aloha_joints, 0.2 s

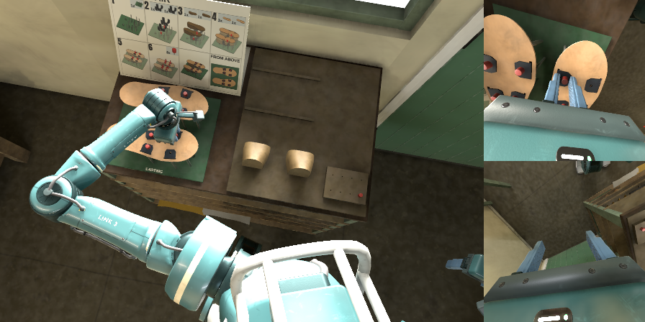R joints 60 86 -52 127 -87 98 -139, 327 -362 1038, 0 -1 -100, 0 100 -1, 80. L joints 81 101 -90 114 -92 82 -58, 306 486 965, 0 0 -100, -95 -31 0, 18. Torso joints 436. Base. Camera 97 150 1951, 23 12 -97, 48 -88 0
[1.415, 1.757, -1.565, 1.997, -1.608, 1.424, -1.017, 0.17, 1.049, 1.500, -0.901, 2.215, -1.518, 1.718, -2.434, 0.73, 0.436, 0.000, 0.000, 0.000]

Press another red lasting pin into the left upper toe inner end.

[1.422, 1.760, -1.549, 2.002, -1.600, 1.446, -1.016, 0.20, 1.048, 1.501, -0.901, 2.215, -1.518, 1.717, -2.434, 0.73, 0.436, 0.000, 0.000, 0.000]
